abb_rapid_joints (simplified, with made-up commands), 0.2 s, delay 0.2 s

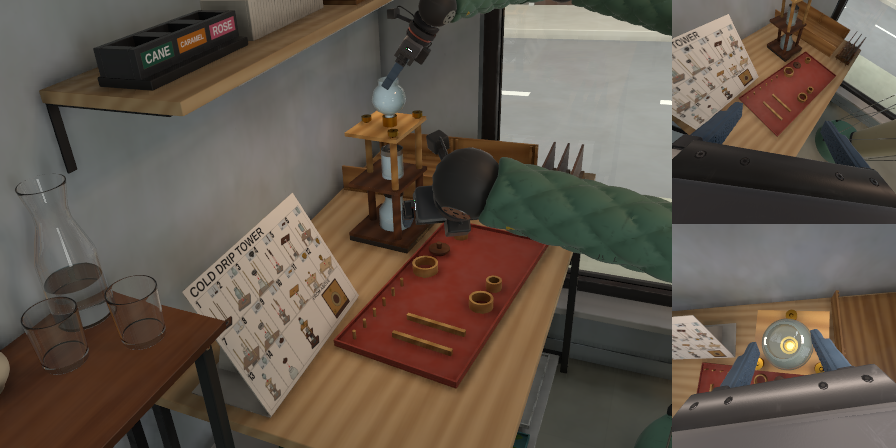R joints 105 42 -97 97 -110 75 -116, 932 -200 444, 57 -6 -82, -10 -100 0, 72. L joints 91 77 -82 95 134 -72 -63, 760 486 431, 17 -75 -64, -97 -22 0, 110. Torso joints 762. Camera 710 1385 927, 21 -85 -49, -98 -20 -9
T_ROB_R: MoveAbsJ [104.9,42.1,-96.6,97.2,-109.9,74.9,-116.1], v10, fine, tool0;
T_ROB_R: g_MoveTo 72.1;
T_ROB_L: MoveAbsJ [90.9,76.6,-82.4,95.0,134.1,-72.1,-62.7], v10, fine, tool0;
T_ROB_L: g_MoveTo 110.0;
Set_torso [762.1];

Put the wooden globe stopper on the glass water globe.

T_ROB_R: MoveAbsJ [106.5,43.2,-95.7,99.9,-108.8,77.1,-115.2], v80, fine, tool0;
